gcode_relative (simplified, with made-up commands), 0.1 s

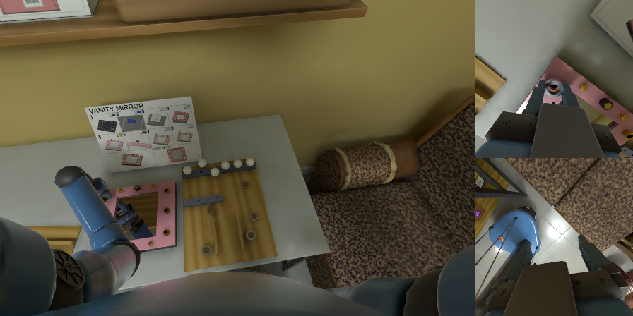R 32 -511 117, 0 0 -100, -40 -92 0, 94. L 411 551 67, 11 11 -99, 61 -79 -2, 36. Base. Camera 100 4 884, 54 3 -84, 5 -100 0

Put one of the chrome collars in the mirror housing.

T2 G91 G1 X0.2 Y0.2 Z-1.8 A0.0 B0.0 C0.0 S0.0
